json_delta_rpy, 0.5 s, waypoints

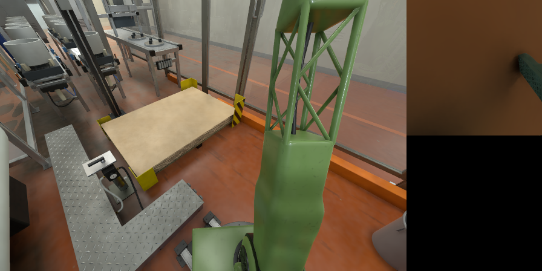R 887 114 1337, 17 65 74, 20 71 -67, 104. Base. Head -3 44. Camera 23 191 1089, 72 -4 -70, -5 -100 0

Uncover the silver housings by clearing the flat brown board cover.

{"arm": {"position": {"x": 53.7, "y": 50.5, "z": -102.6}, "rotation": {"roll": 7.3, "pitch": -3.9, "yaw": -6.9}}, "base": {"forward": -0.1, "left": -0.1, "turn_left": 0.0}, "head": {"pan": 0.1, "tilt": 0.0}}
